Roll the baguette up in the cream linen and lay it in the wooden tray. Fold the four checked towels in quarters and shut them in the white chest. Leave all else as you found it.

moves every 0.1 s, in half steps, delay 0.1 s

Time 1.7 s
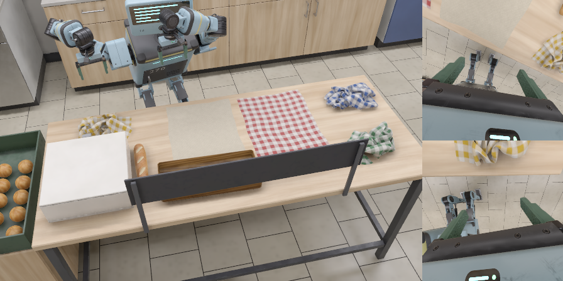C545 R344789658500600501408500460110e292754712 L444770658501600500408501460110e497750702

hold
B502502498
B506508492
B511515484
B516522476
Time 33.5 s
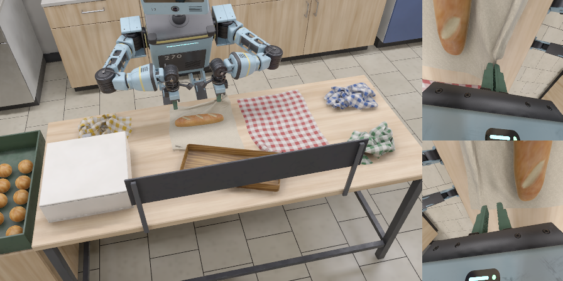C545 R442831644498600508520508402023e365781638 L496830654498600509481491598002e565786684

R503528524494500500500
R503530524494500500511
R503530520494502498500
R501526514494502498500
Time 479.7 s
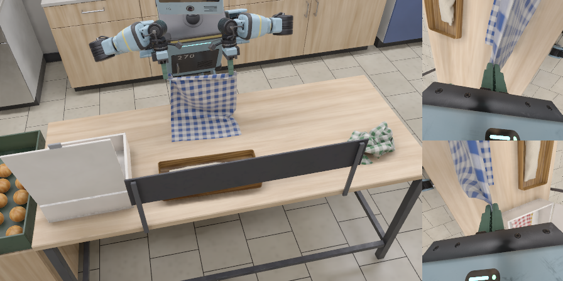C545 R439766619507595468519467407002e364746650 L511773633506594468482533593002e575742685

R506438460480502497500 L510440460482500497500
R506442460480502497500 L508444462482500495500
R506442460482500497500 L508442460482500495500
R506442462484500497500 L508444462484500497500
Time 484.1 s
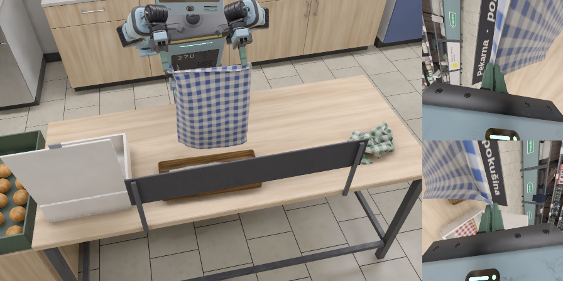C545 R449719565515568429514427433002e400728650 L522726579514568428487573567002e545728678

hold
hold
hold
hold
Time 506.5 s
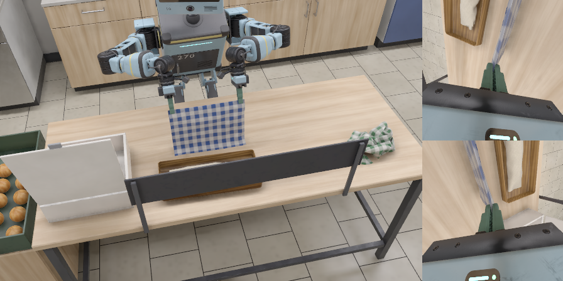C545 R446792589508591459517458411003e371759643 L520793604508591459482542589003e573753678

R492536544504500500500 L492536544
R492540544 L492540546
R492544546504500502500 L492542546502500502500
R491546548 L490546545504500502500e516514509
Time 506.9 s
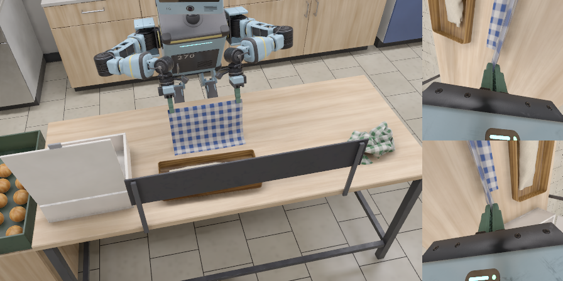C545 R444800598508592461518460410003e366762645 L518800613508591460482540590003e577756681

R492548546502500500500 L490548545504500500500e512512507
R490546544502500500500e481514509 L492546544e512514507
R492546542504500500500e484512507 L492546542502500500500e512520505
R494542540 L492542538e510516505
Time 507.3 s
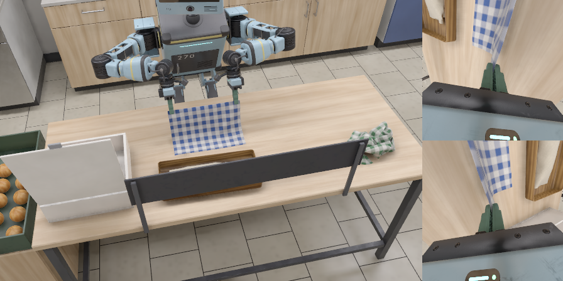C545 R442809607508592462518461410003e362766646 L516809622507592462482539591003e580759682

R492542536502500500500 L494542536504500500500
R492540534502500502500 L494540536
R494540534504500502500 L492540534
R494540534 L492540532502500500500
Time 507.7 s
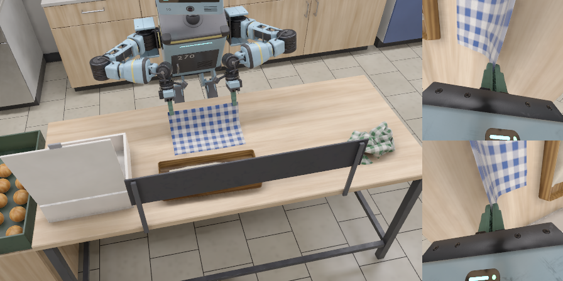C545 R440819616507593464518463409003e359770648 L515819631507593464482537591003e582763683

R492538532502500500500 L494538532
R492538532 L494538532504500500500
R494534530502500500500 L494534530
R494532528 L494532528502500502500
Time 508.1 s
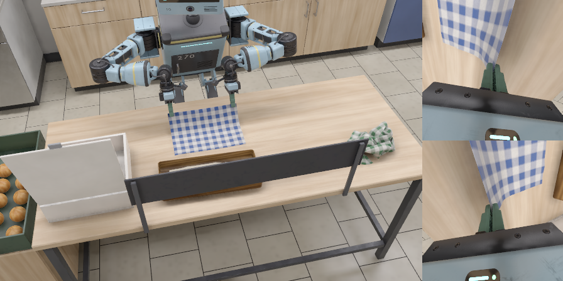C545 R439828624507593465518464408003e357774649 L513828638507594465482535592003e583768683

R494530528502500500500e496508504 L494530528
R494528530 L494528530
R494526532 L492526530
R494526532 L494526530
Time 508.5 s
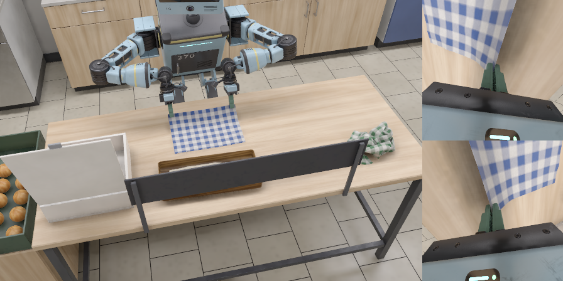C545 R438834629507594466518465408003e356777649 L512834644506594466482535592003e583771683

R494524528 L494524530
R495518522 L497518522e496504498
R497512516 L497510514
L498504508
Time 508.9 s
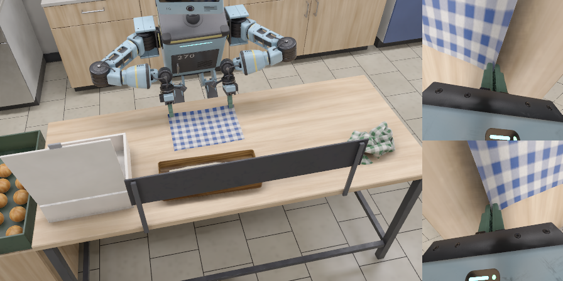C545 R436839636507594466518465408003e355780650 L511840650506594466482535592003e583774683

R500502502
hold
hold
hold
R500500500500500500518 L500500500500500500517
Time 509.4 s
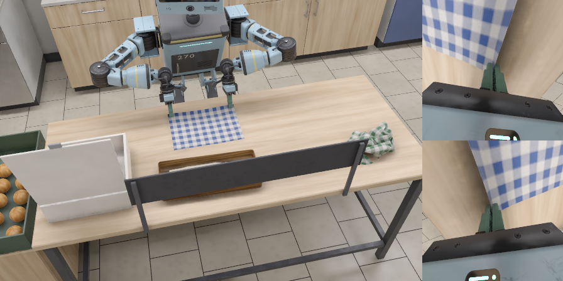C545 R436840637507594466518466408003e355780650 L510840651506594466482534592003e583774683

hold
hold
R500498500
R500498500500500500520 L500498500500500500520
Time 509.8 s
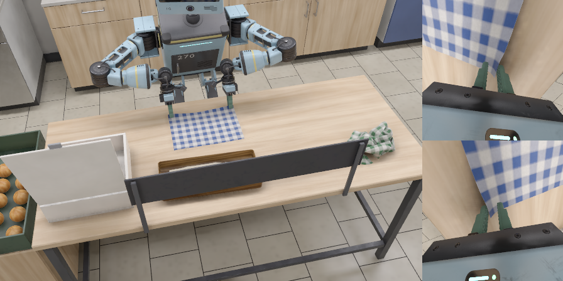C545 R436840637507594466518466408021e355780650 L510840651506594466482534592020e583774683

R500498500
R500498500500500500525 L500498500500500500526
R500496502 L500496502
R500492500502498502500 L498492502502498500500
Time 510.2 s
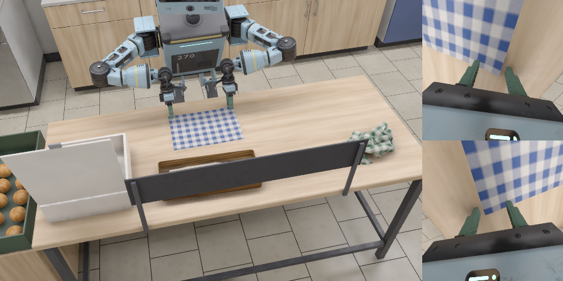C545 R436840637507594466518466408060e355780650 L510840651506594466482534592060e583774683

R502486498506492504500 L498488502506494502500
R506478494508488504500 L496480502508490504500
R509472490508488504500 L492474502508488506500
R511470489508490504500 L490472501508488504500
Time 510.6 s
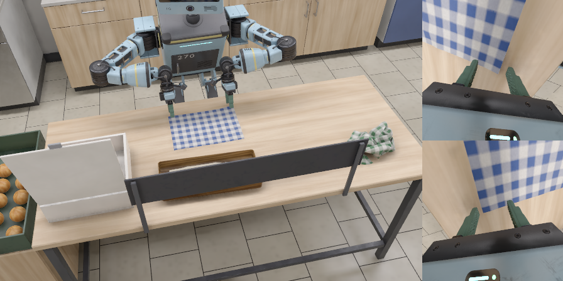C545 R437836636506595471525470408060e356778650 L510836652506595470476530592060e583772683

R513472485508488504500 L488474499508488504500
R513478483508484506500 L488480499508484506500
R515482479508476506500 L486484499508476506500
R521486475506472506500e523484487 L484488499506472506500
